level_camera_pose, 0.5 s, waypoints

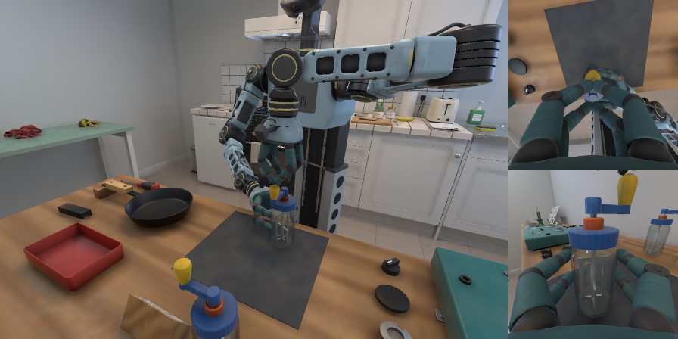R 72 335 511, 42 0 -91, -91 0 -42, 56, tips 19 -35 130, 19 37 131, -19 37 131, -19 -35 131. L 58 209 482, -1 100 0, -82 0 58, 0, tips 18 6 130, 19 -7 130, -19 -8 131, -19 4 131. Base. Camera 410, 0 37 93, 100 -1 0
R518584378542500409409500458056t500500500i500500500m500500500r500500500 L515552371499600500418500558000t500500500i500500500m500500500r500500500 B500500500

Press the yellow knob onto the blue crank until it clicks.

R518584378542500409409500458041t500517496i500474493m500474493r500525493 L515550371500600500418500558000t500499499i500505497m500506496r500493496
